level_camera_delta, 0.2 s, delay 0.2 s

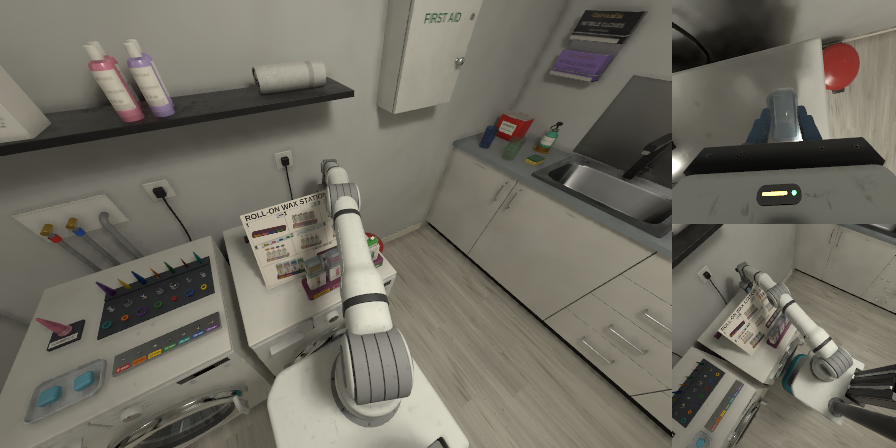R -38 742 890, -5 99 14, 94 0 35, 38. Base. Camera 787, 0 71 70, 100 0 0

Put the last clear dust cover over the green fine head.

R500483500500500500490
